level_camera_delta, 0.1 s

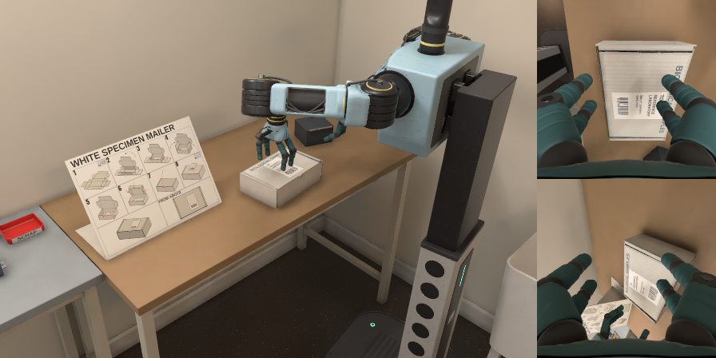R 192 803 1625, -65 69 32, 55 72 -43, 80, tips 19 -48 131, 19 48 131, -19 48 131, -19 -48 131. L 30 842 1457, -1 100 1, -76 -1 65, 79, tips 19 48 131, 19 -47 131, -19 -47 131, -19 48 131. Base. Camera 991, 0 53 85, 100 -1 0

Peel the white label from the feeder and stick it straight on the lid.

R499500502500500500501t500500500i500500500m500500500r500500500 L471475454499500500501t500501500i500499500m500499500r500501500 B500500500
